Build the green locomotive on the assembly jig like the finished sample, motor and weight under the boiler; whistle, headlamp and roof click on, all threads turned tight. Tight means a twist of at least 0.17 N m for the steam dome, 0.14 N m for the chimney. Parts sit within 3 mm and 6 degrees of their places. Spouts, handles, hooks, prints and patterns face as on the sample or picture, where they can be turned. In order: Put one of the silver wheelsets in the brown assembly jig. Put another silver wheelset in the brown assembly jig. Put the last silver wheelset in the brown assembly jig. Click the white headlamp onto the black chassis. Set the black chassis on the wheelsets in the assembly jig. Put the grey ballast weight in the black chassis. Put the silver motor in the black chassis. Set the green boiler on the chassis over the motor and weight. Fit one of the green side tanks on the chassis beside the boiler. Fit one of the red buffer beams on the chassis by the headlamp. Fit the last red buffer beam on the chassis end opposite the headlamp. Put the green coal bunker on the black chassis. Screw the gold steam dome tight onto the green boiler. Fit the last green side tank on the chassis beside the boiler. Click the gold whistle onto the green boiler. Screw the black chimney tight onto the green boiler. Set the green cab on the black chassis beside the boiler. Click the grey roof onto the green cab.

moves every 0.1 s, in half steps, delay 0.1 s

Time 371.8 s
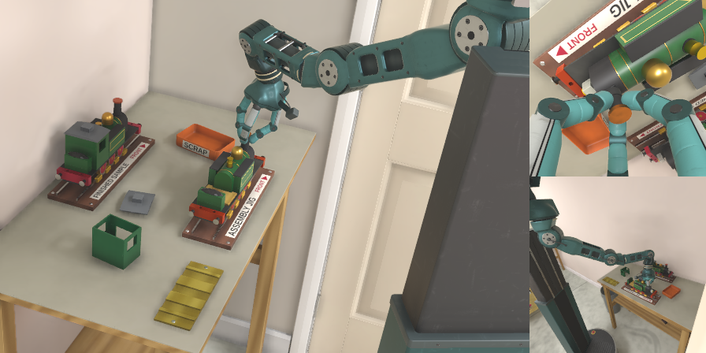C532 R518718647472596500404472500011t500486652i512507652m487507652e559647597

R499498496500616500500
R499498496500614500500
R499498496498600501500
R499498498498584501500
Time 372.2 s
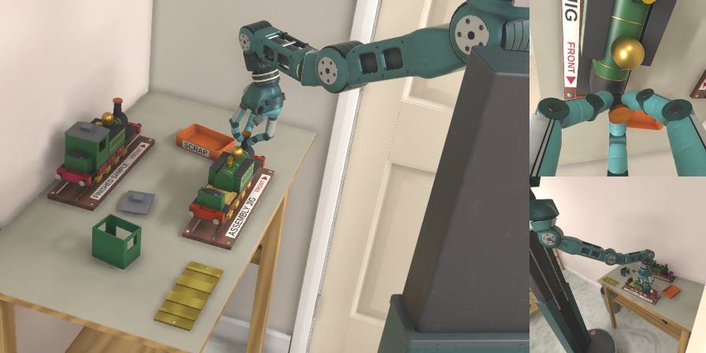C532 R518718647480596520432472568011t500486652i512507652m487507652e559646598

R499498498498568501500
R499498498500558500500
R499498498500552500500
R499498498500552500500
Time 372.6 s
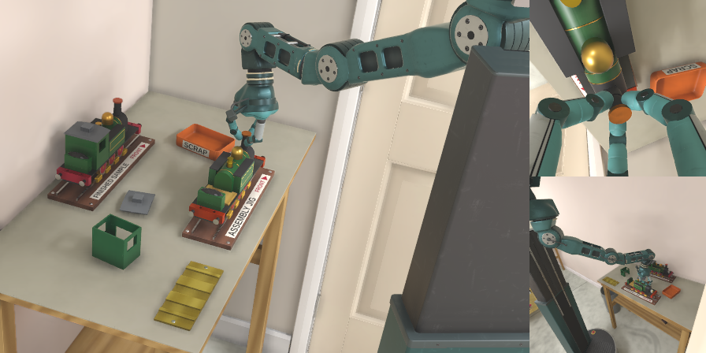C532 R518718647491596526468473591011t500486652i512507652m487507652e559645598

R500498500500552500500
R500498500501552502500
R499498498501552502500
R499498498500552500500
